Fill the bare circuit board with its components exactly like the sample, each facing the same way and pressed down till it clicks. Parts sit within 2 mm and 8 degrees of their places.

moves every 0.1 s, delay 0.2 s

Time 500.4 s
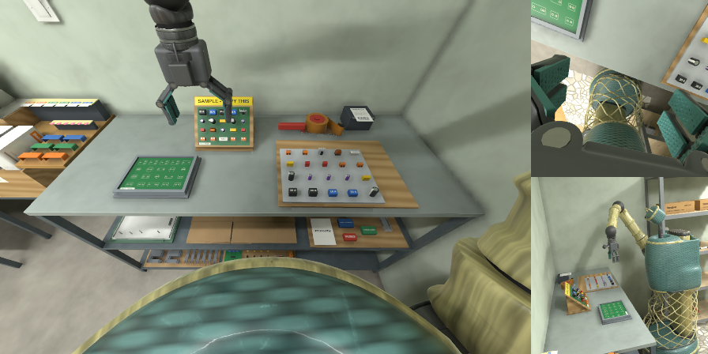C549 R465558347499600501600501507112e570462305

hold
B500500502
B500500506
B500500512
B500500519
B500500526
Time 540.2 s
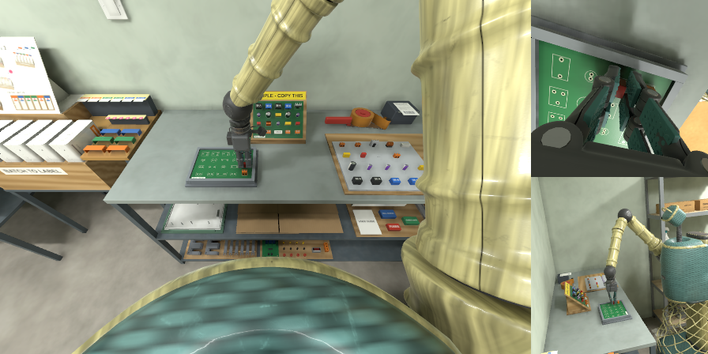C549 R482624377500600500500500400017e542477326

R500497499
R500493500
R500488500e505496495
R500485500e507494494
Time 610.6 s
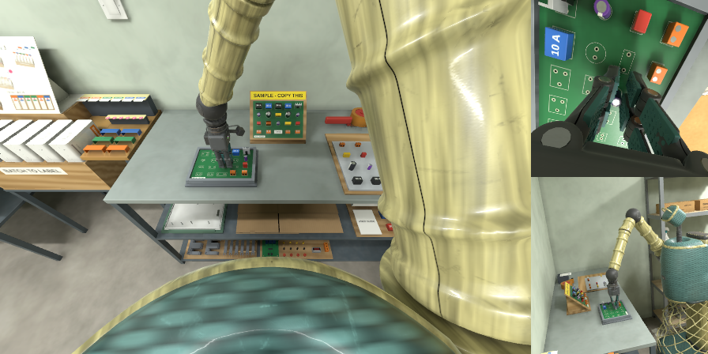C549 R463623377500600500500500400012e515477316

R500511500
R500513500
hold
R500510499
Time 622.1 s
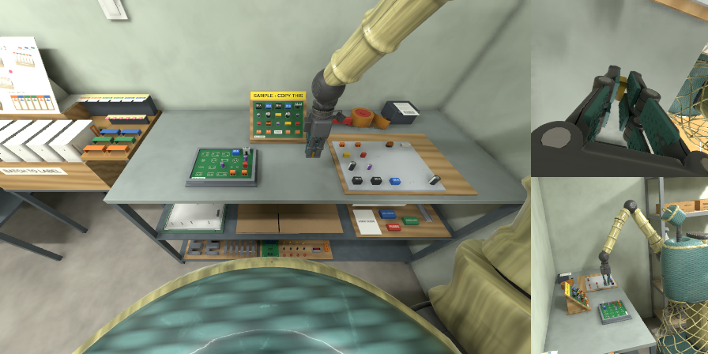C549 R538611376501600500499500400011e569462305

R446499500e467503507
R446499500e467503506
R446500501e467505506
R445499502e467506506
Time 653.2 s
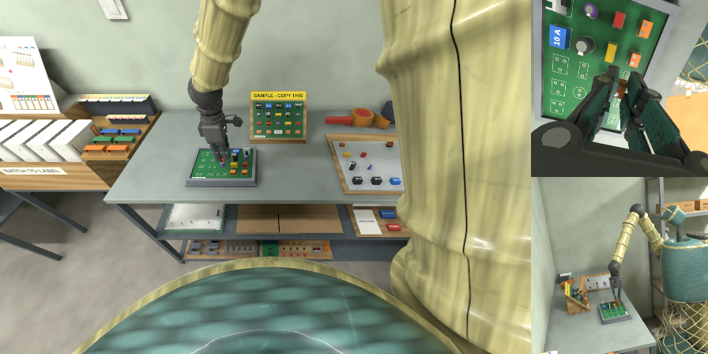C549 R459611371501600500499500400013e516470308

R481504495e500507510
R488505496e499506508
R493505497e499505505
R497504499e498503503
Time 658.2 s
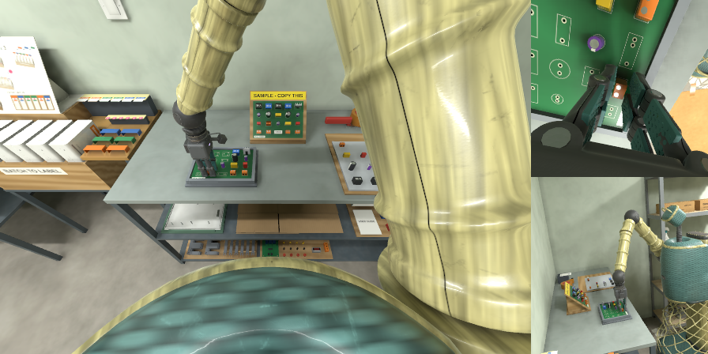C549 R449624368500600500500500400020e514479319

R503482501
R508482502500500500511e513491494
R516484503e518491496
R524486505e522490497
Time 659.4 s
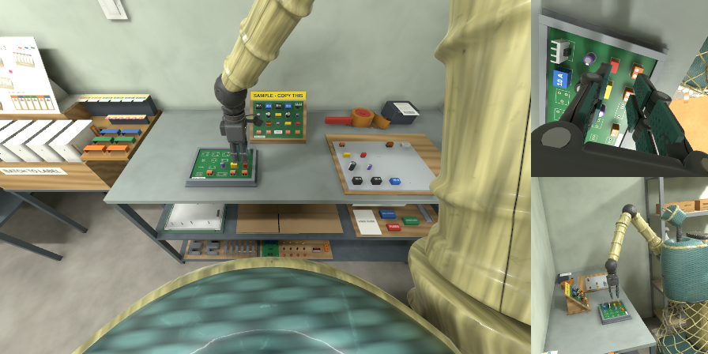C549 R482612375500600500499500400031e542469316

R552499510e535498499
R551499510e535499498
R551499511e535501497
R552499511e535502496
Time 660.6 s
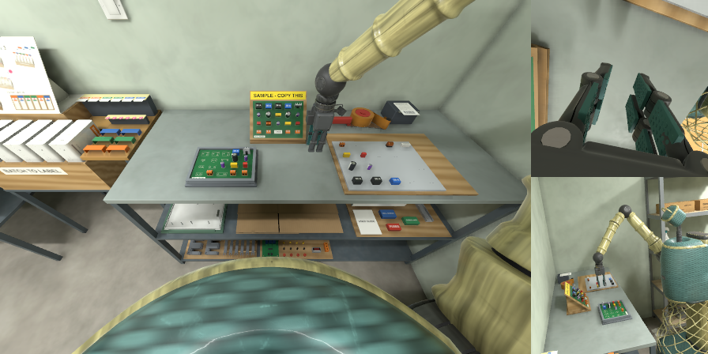C549 R554612389499600500499500400031e596472311

R551498511e530509493
R551498511e529510493
R551499511e528510493
R551499511e527511493
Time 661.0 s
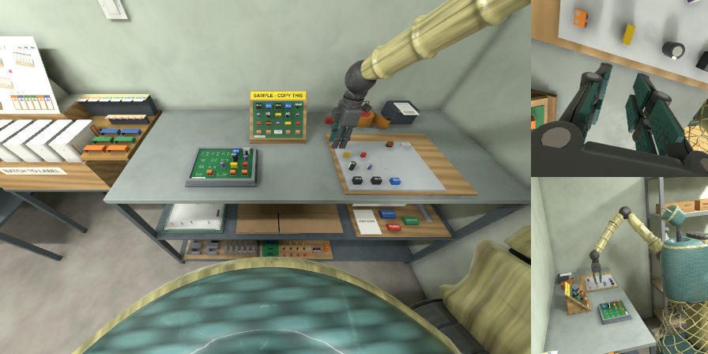C549 R577612394499600500499500400031e610477308

R551499511e525512494
R552499511e524513494
R551499511e524514494
R551499510e523514495
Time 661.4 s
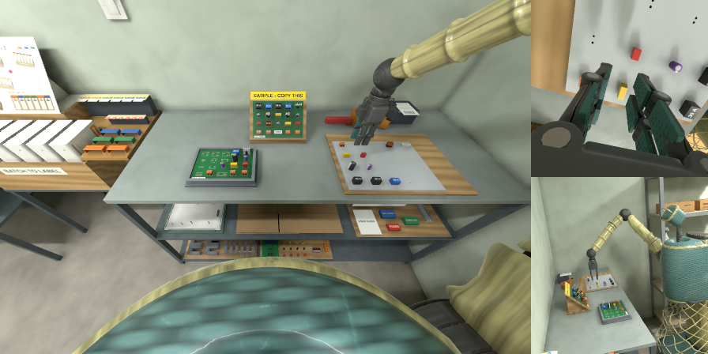C549 R600612398499600500499500400031e623483305

R551499510e522514496
R551499511e520515497
R550499511e519516498
R548498510e518517498
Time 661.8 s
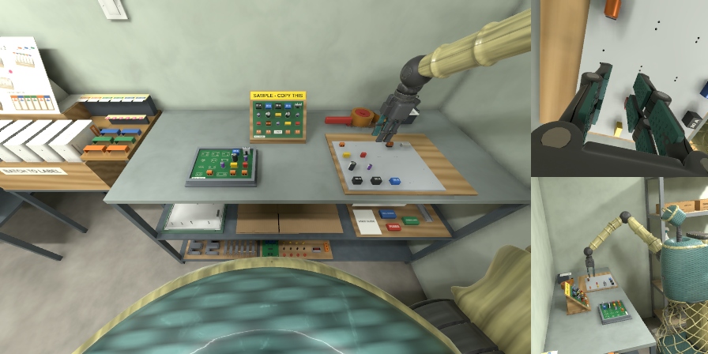C549 R623612403499600500499500400031e633490303

R545499509e515516500
R540500508e513515502
R533503508e510513503
R526507506e508512504
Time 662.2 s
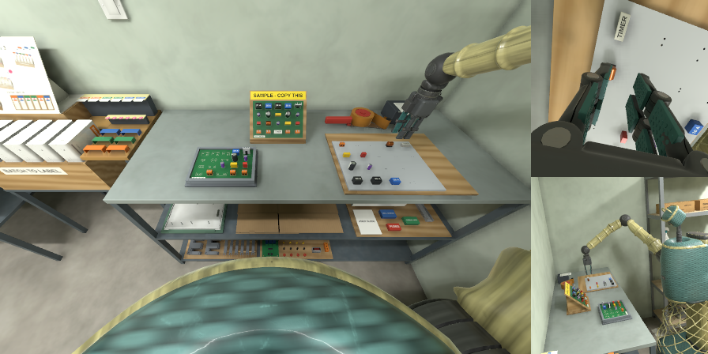C549 R644612407499600500499500400031e641497302

R518509504e506511504
R512510503
R506510501
R502509501
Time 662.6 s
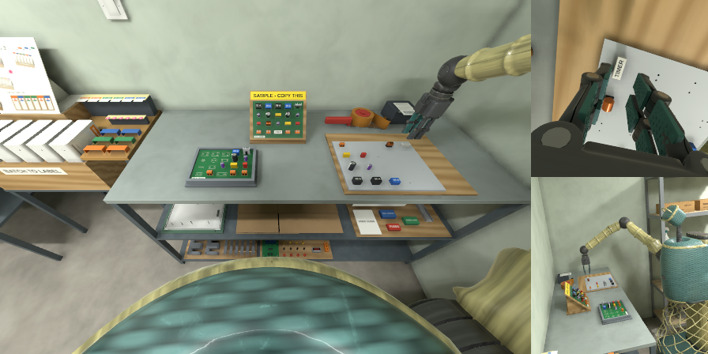C549 R655616409500600500499500400031e644503304

R500508500
R499505500
hold
R499499500
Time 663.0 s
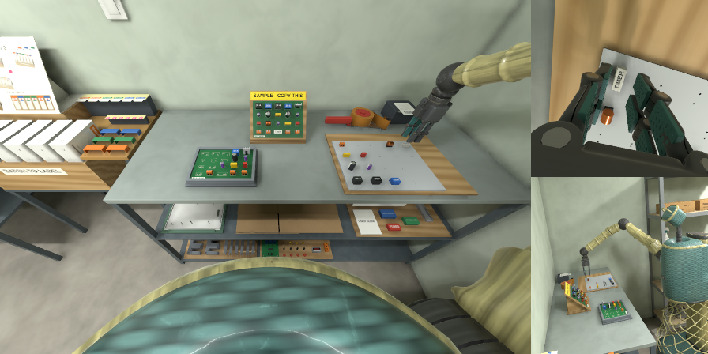C549 R656620410500600500499500400031e644504306

hold
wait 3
R499498499
hold
hold
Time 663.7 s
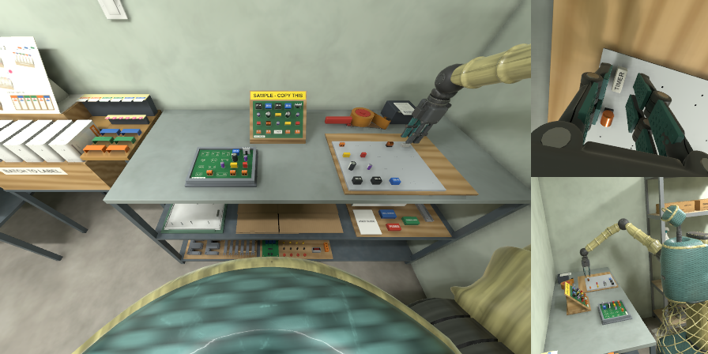C549 R656620410500600500499500400031e644504306

hold
R500504499500500500494
R500510499
R500514500
R499513500
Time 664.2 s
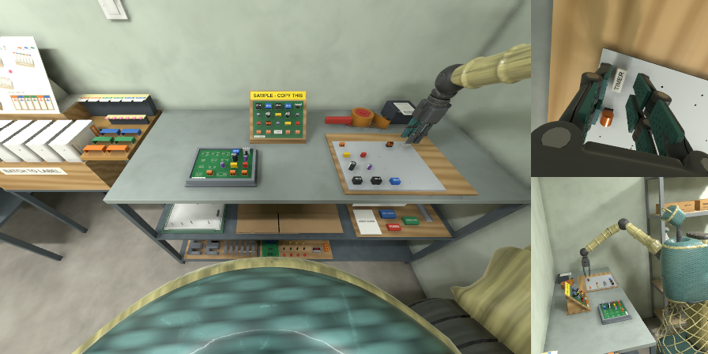C549 R656622410500600500499500400025e644505306

R499509499e503506502
R499505499
hold
R499500501
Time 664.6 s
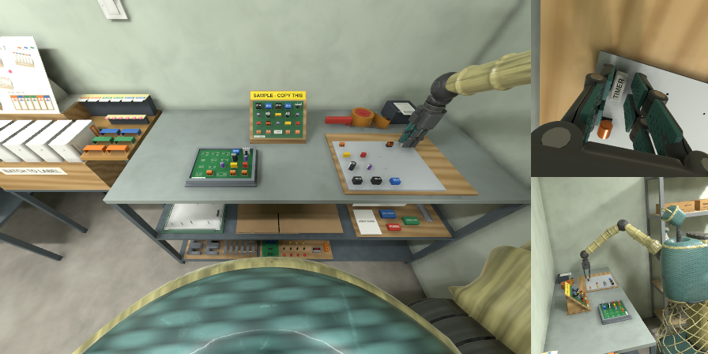C549 R656627410500600500499500400025e645507308

R499499501500500500476
hold
R500499498
hold
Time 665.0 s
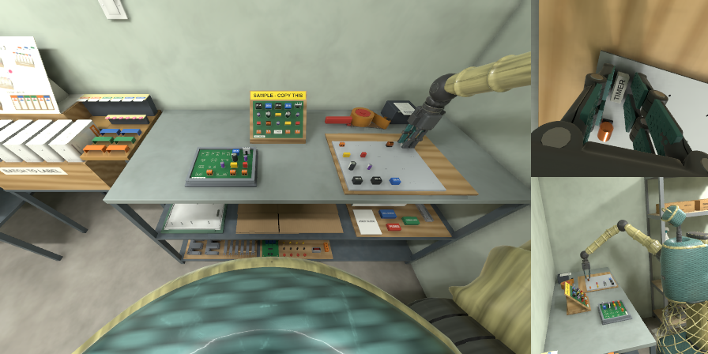C549 R656627410500600500499500400015e645507308

R499499500
R499499500
hold
R500499499
hold
R499498500
R499495500
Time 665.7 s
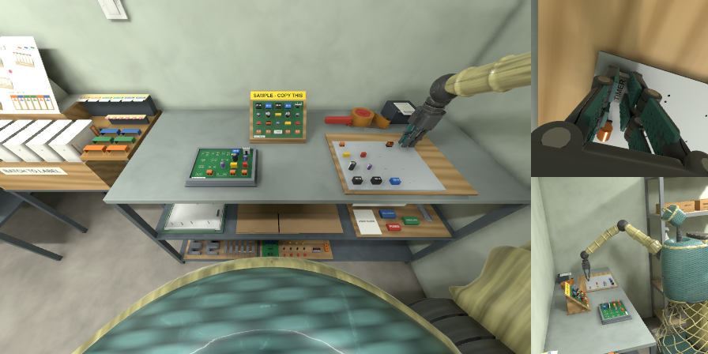C549 R656627410500600500499500400013e645507308

R499490500
R499483499
R496478499
R489476498e497488492
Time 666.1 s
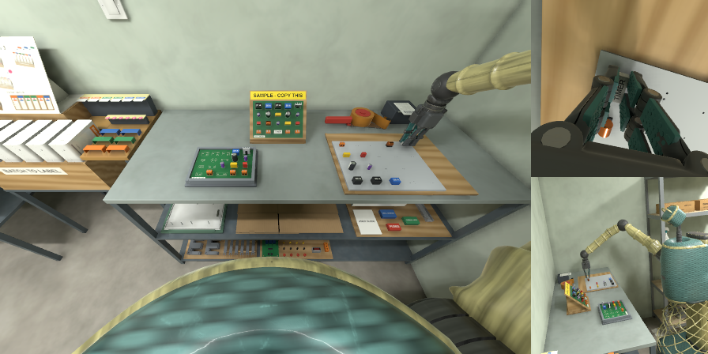C549 R656624410500600500499500400013e644505306

R482476497e495486492
R474478495e491483493
R466482493e488481493
R458489489e485480495
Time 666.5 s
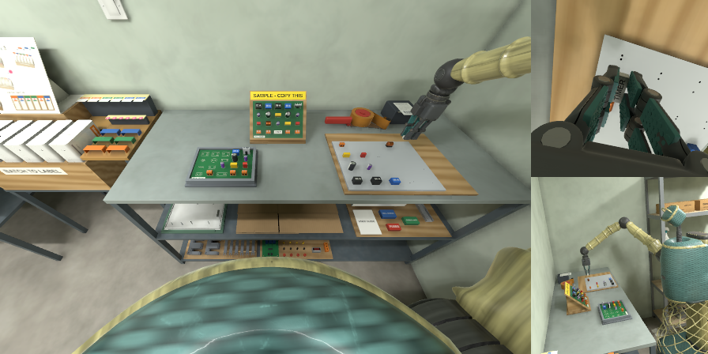C549 R651615409500600500499500400013e643501304

R451494488e482480498
R447497488e481482500
R446498489e480483502
R446500488e479484503
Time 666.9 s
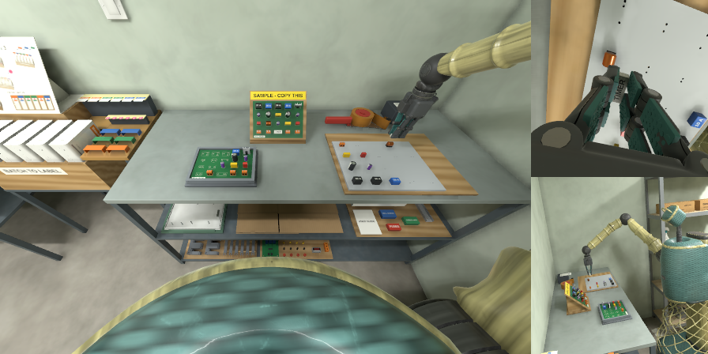C549 R628611404501600500499500400013e634490302

R446500488e478484504
R446499489e476485505
R445499489e474486506
R445500489e474487506
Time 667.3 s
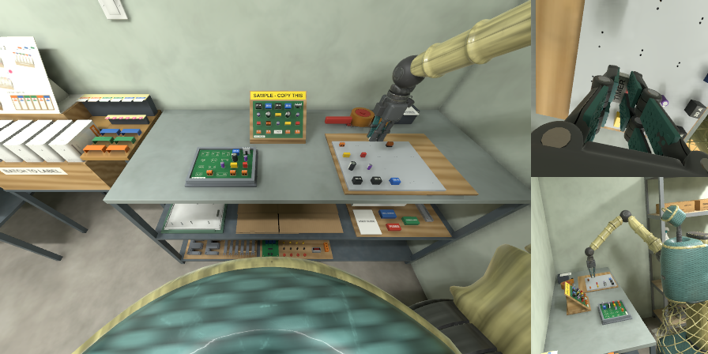C549 R605611399501600500499500400013e623482304

R446499489e473487507
R446499489e472488507
R446500488e471489507
R446500488e470490507
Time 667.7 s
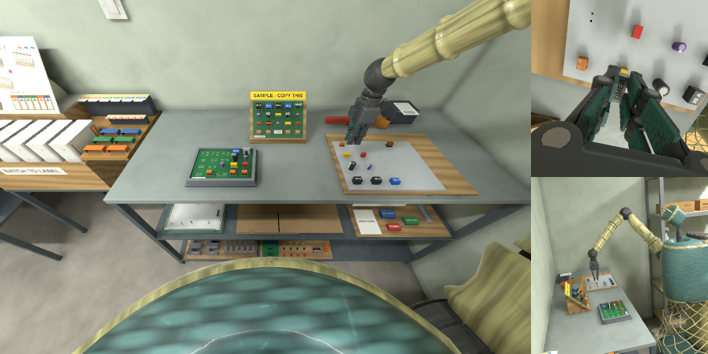C549 R581611394501600500499500400013e609476307

R446499488e469490507
R446499489e468491507
R446500488e468492507
R446500489e467494506
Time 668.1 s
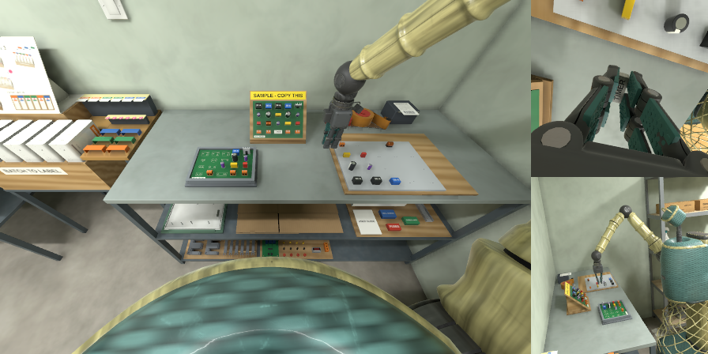C549 R557611388501600500499500400013e594471310

R446499489e466494506
R446499488e466495505
R446499489e465496505
R446500489e465497505
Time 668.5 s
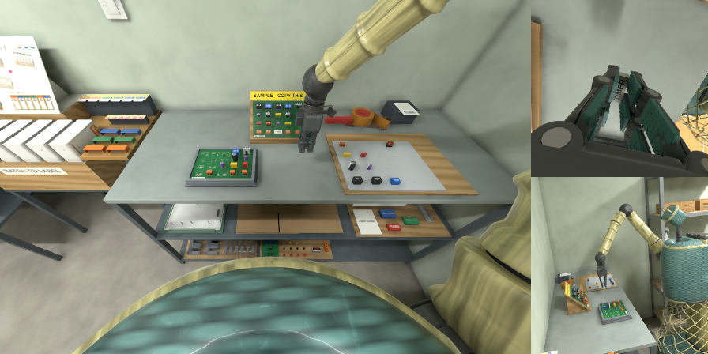C549 R533611383501600500499500400013e578468313

R446500489e465498504
R446499489e464499503
R445499489e464500502
R445499489e465501502
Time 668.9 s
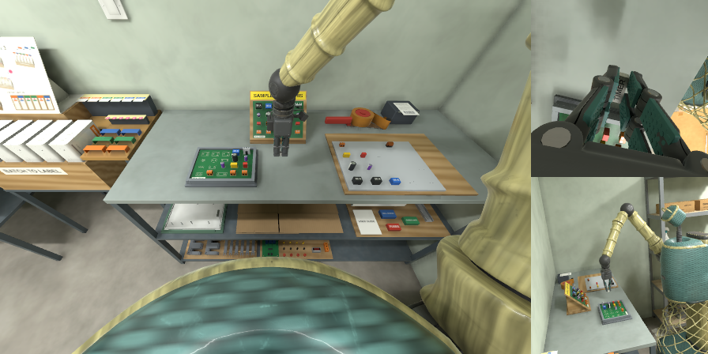C549 R509611378501600500499500400013e561467314

R446500488500499501500e465502501
R447499488e465503500
R449499489e466504500
R453500490e469504500
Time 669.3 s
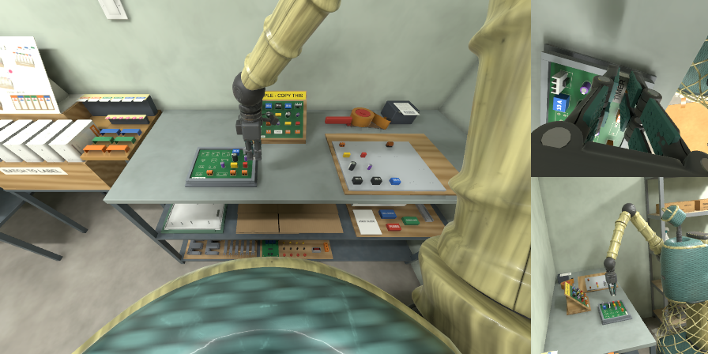C549 R486611373501600500500500400013e544468315

R457501491e472505500
R464502492e476505500
R472503494e481505500
R480504496e486505501
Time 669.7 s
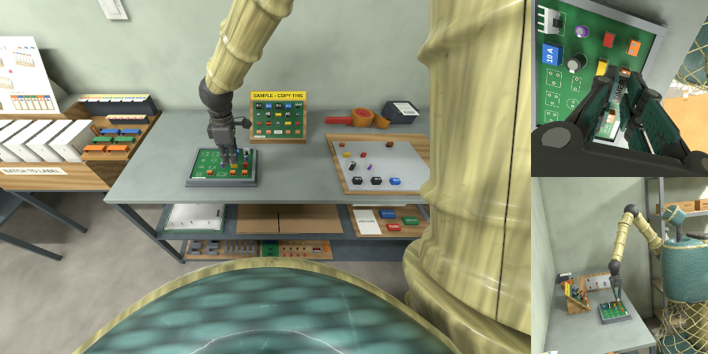C549 R467612369501600500500500400013e531470314

R486505497e490504502
R492504499e494503502
R497504499e496502502
R500504499e498502502
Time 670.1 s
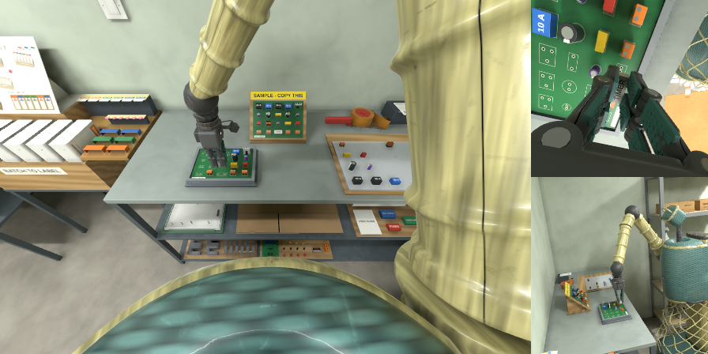C549 R460614368500600500500500400013e526472315

R500503500e499501501
Re499501500
hold
R501499500
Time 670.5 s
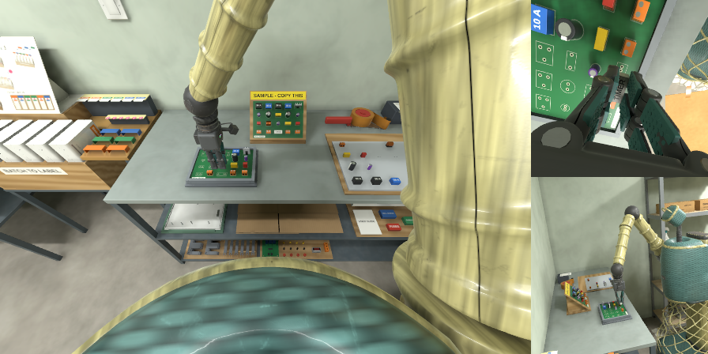C549 R460615368500600500500500400013e525472315

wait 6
R500500500
hold
hold
hold
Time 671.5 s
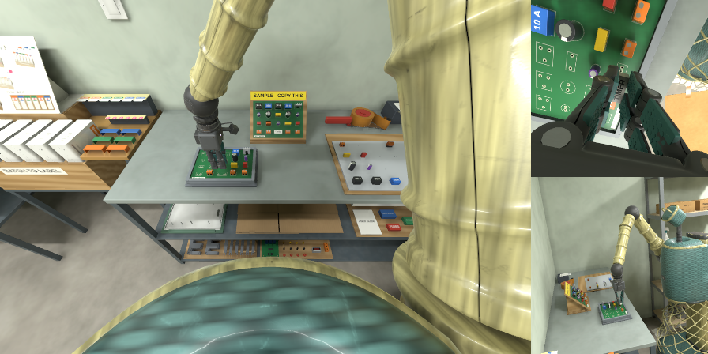C549 R460615368500600500500500400013e525472315

R499505499
R499511499
R500514500
R501514500501501500500e495506506
R501511500e497505506
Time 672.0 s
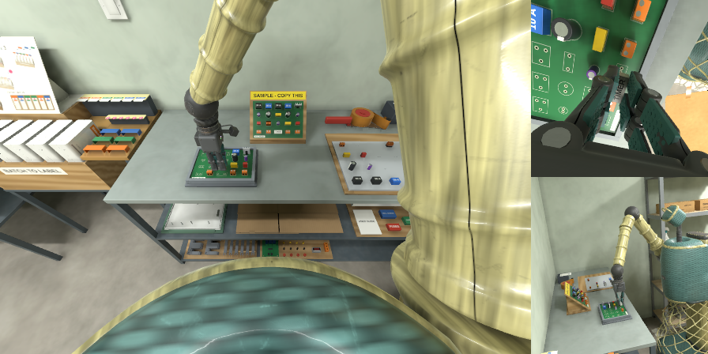C549 R460618368500600500500500400013e523474317

R500508500500500500500e497504504
R499506500
R499505500
hold
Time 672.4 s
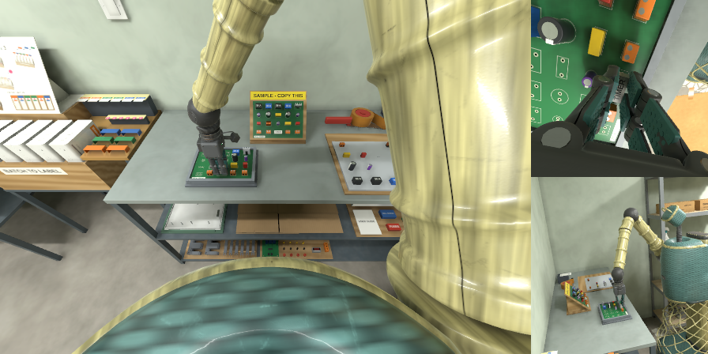C549 R460623368500600500499500400013e521476319

hold
R500501500
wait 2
R500504500
R500508500
R500511499
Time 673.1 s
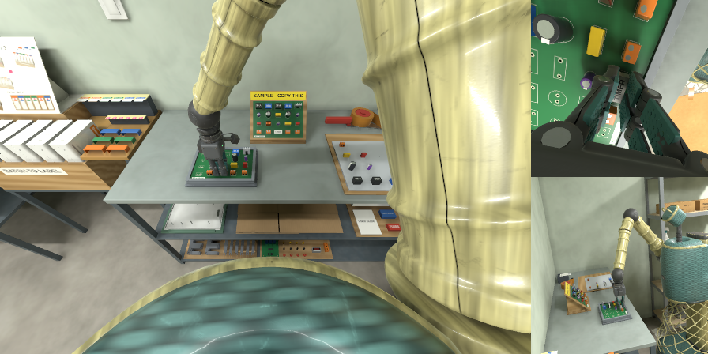C549 R460624368500600500499500400013e521477319

R501513500
R500513500
R500512500
R500508500
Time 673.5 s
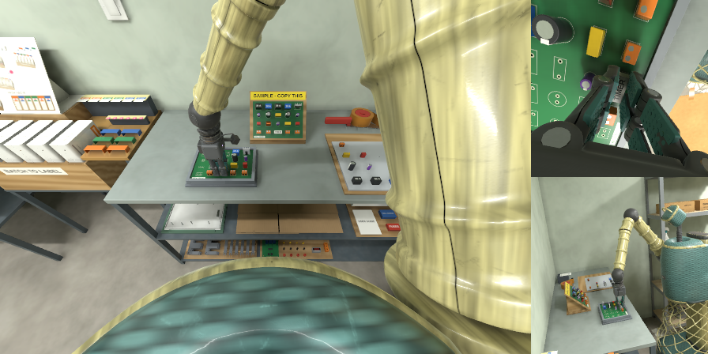C549 R460625368500600500499500400013e520477320

R500503499
R500499500
R500497500
hold
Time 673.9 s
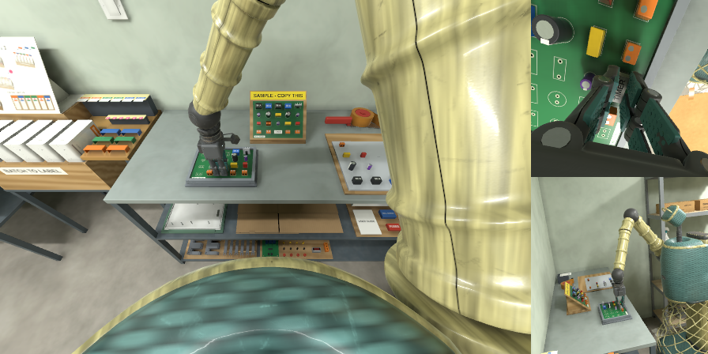C549 R460624368500600500499500400013e520477319

R500497500
hold
hold
R500501500
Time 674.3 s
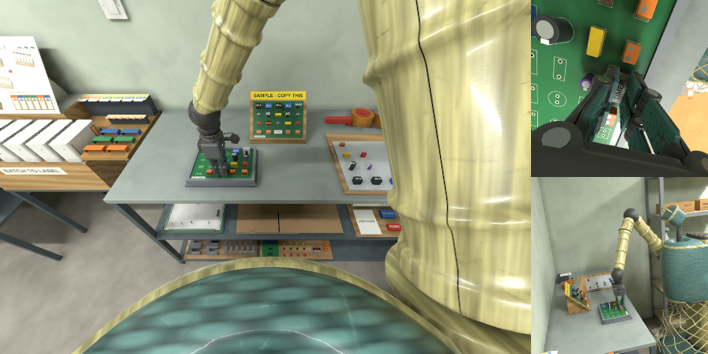C549 R460624368500600500499500400013e521476319

R500503500500500500510
R500502499500500500506
hold
hold
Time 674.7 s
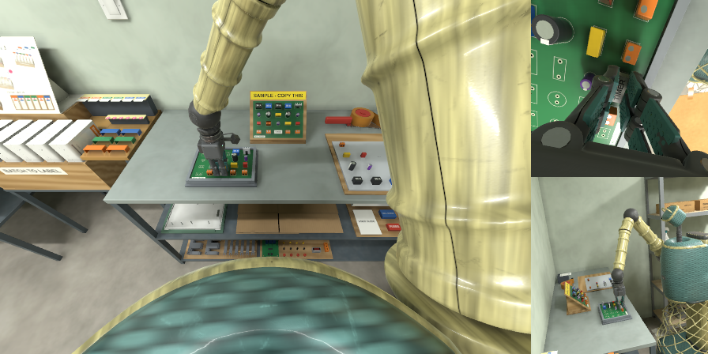C549 R460625368500600499499499400023e521477319

R500499500
R500497500
R500493500
R500488500e507495496
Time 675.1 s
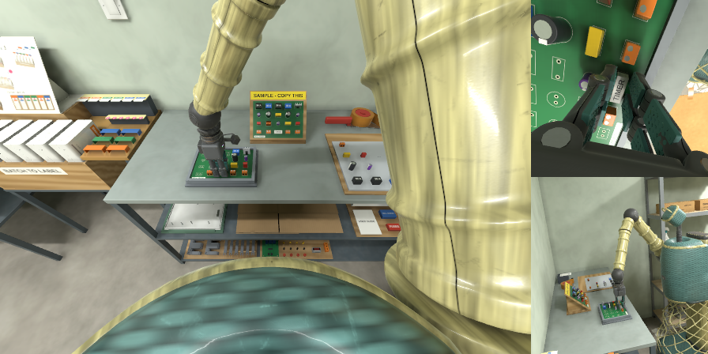C549 R460625368500600500499500400020e521477319

R500484500e509493495
R503482501e511491494
R508481502500500500509e514490494
R516483503e518491495
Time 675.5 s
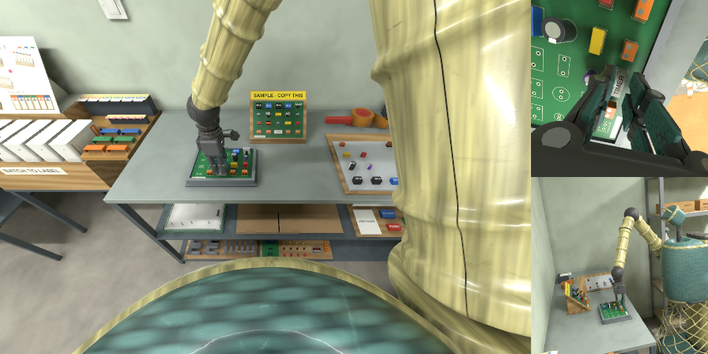C549 R460619368500600500499500400020e524474316

R524486505e522491496
R533491507e527493498
R541495509e530494500
R547498510e533495501
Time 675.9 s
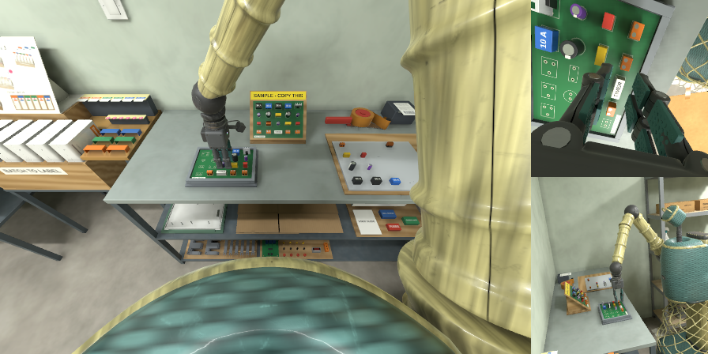C549 R469612369500600500499500400029e534470315

R550499510e535496501
R551500510e535497500
R551499510e535497500
R552499511e536498499
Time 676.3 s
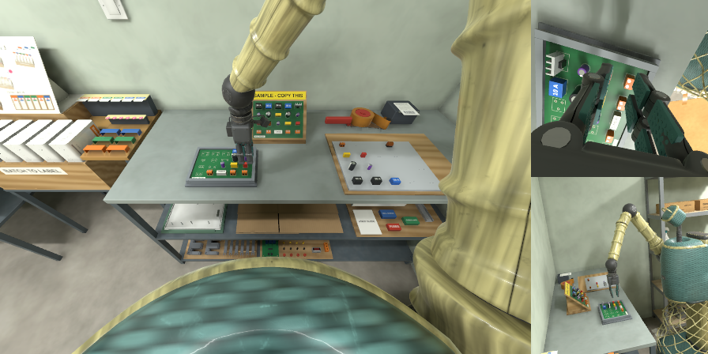C549 R487612373499600500499500400029e546468315

R552499511e536499498
R552499511e535500497
R551499511e534501496
R551499510e534502495
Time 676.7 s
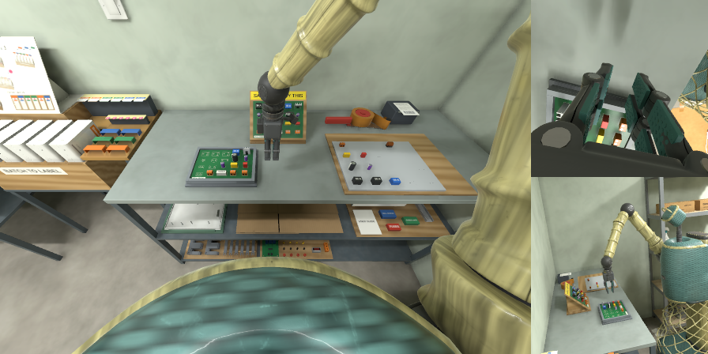C549 R513612378499600500499500400029e567468314

R552499510e534503495
R552499511e534504495
R551499511e533505494
R551499510e533505494
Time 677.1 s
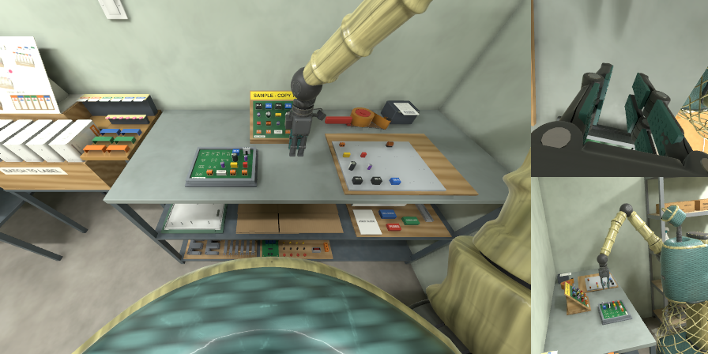C549 R536612383499600500499500400029e583469312

R551498511e532506493
R550498511e531507493
R549499510e529508493
R545499510e526507494
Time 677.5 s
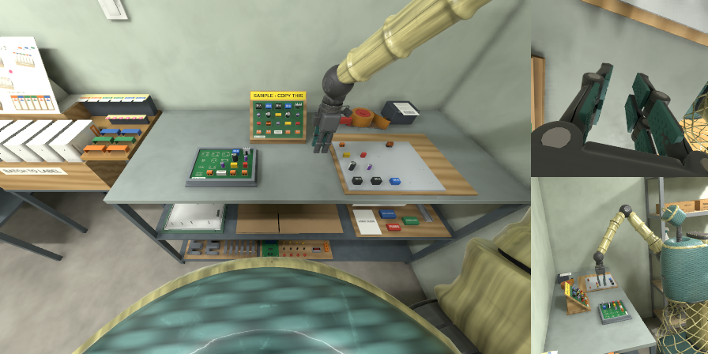C549 R556612387499600500499500400029e595471310

R540500508e522508495
R534503507e517507498
R527506506e513507500
R519508504e508507503
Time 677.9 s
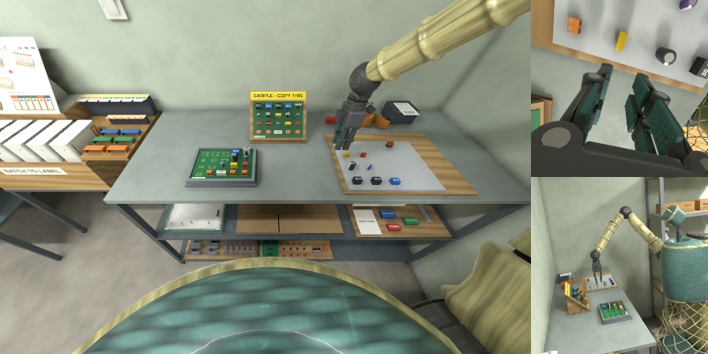C549 R578612391499600500499500400029e610476307

R512510503e505506504
R507510502e502505505
R503509501e500503505
R500506500e499502504
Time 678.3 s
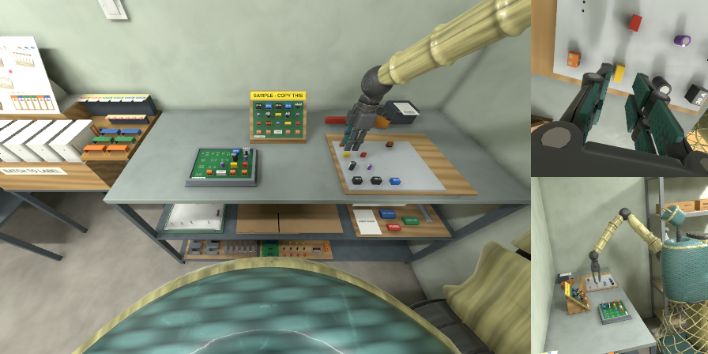C549 R586617393499600500499500400029e613479309

R499504499e499501503
R498502500e499501502
R499500500
hold
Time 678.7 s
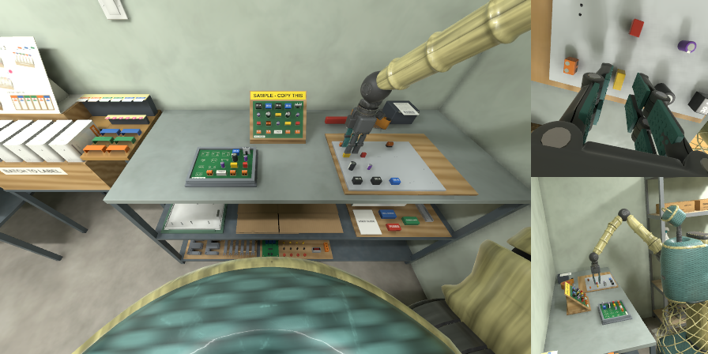C549 R586619393500600500499500400029e613480310

hold
R499504500500500500494
R500510500
R500514500
